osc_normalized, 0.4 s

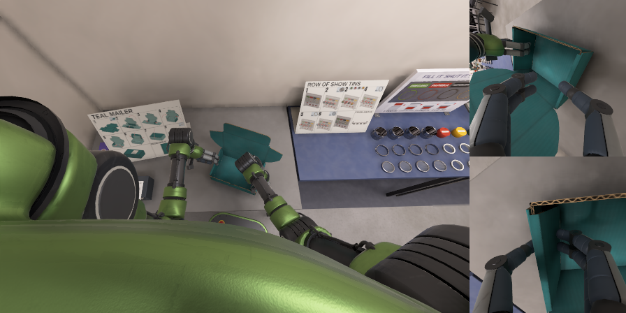R 360 -35 40, 0 0 -100, 11 99 0, 23, tips 0 -19 142, 12 21 145, -12 21 145. L 381 196 149, 5 -67 -74, -5 74 -67, 34, tips 0 26 145, 12 -25 147, -12 -25 147. Base. Camera 89 15 1002, 37 9 -92, 24 -97 0

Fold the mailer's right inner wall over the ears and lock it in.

[-0.011, -0.026, -0.011, 0.018, -0.009, -0.001, 0.93, 0.000, 0.038, -0.010, 0.000, -0.047, -0.014, 0.000, -0.047, -0.013, 0.000, 0.000, 0.000, 0.000, 0.000, 0.000, 0.47, 0.000, 0.000, 0.000, 0.000, 0.000, 0.000, 0.000, 0.000, 0.000, 0.000, 0.000, 0.000]
